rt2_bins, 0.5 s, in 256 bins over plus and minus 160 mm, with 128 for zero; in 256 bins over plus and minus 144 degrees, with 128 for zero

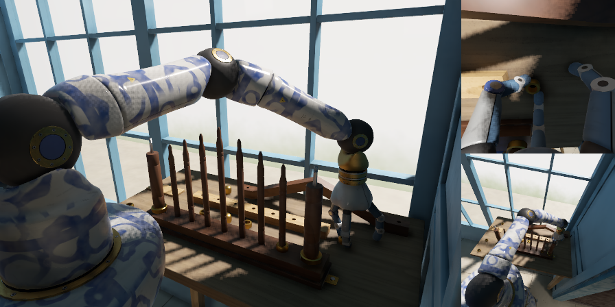R 568 -287 18, 2 -4 -100, -50 -87 2, 55, tips 0 -23 147, 55 32 147, -18 12 147. Base. Camera -115 -400 473, 79 51 -34, 53 -85 -4

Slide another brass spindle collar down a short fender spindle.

0 127 129 148 128 128 128 182 128 129 127 128 128 128 128 127 128 128 128 128
